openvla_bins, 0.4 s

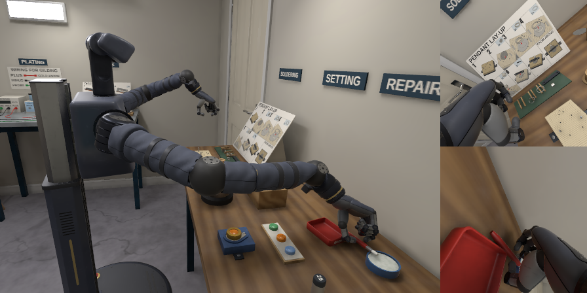R 378 263 687, 6 95 -31, 99 -2 14, 12, tips 17 28 106, 18 66 107, 6 44 75, -10 41 66, -21 39 59. L -65 -154 1324, -3 95 30, -99 2 -16, 19, tips 17 -23 106, 17 -70 107, 6 -43 74, -10 -40 66, -21 -39 60. Base. Camera 464, 3 -95 -31

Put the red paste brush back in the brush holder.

128 130 129 128 128 128 22 128 131 129 128 125 128 128 128 128 128 128 128 128 128 128 128 128 128 128 128 128 49 128 128 128 128 128 128 128 128 128 128 128 128 128 128 128 128 128 128
